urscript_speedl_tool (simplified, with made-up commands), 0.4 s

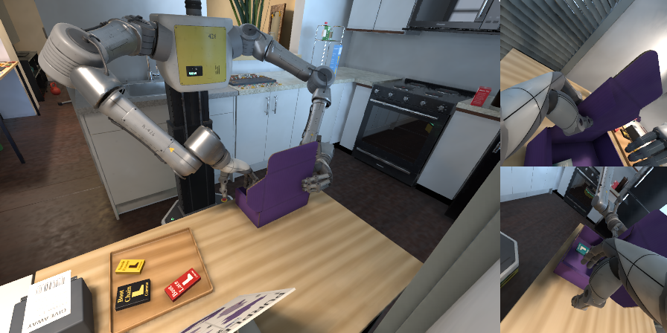R -24 480 612, 0 100 0, 84 0 54, 72, tips 11 7 134, 25 95 135, 6 95 135, -11 95 131. L 215 464 644, -84 18 -52, -53 0 85, 3, tips 15 -29 134, 24 -48 134, 6 -48 133, -11 -52 132. Base. Camera 1397, 3 53 85, 100 -5 0

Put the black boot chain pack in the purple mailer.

right: speedl(in_tool([-0.056, -0.215, 0.014, -0.01, 0.00, 0.84]), a=5)
right: rq_move(80)
right: set_thumb([0.000, 0.000, 0.000])
right: set_index([0.000, 0.000, 0.000])
right: set_middle([0.000, 0.000, 0.000])
right: set_ring([0.000, 0.000, 0.000])
left: speedl(in_tool([0.001, 0.000, 0.001, 0.00, 0.00, 0.00]), a=5)
left: rq_move(255)
left: set_thumb([0.000, 0.000, 0.000])
left: set_index([0.000, 0.000, 0.000])
left: set_middle([0.000, 0.000, 0.000])
left: set_ring([0.000, 0.000, 0.000])
set_base([0.000, 0.000, 0.000])
